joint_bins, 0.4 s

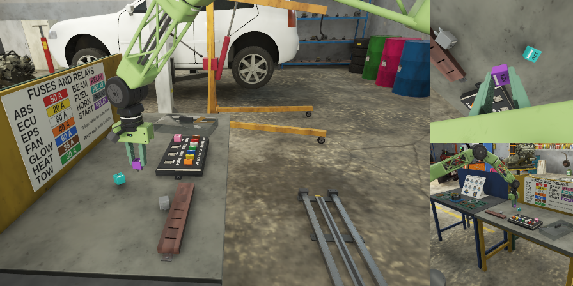R joints -1 66 72 0 42 -104, 1050 11 85, 0 0 -100, 97 26 0, 28. Torso joints 816. Base. Camera 484 572 510, 42 -81 -42, -89 -45 -2

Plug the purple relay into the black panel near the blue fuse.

151 132 117 129 136 86 0 128 128 128 128
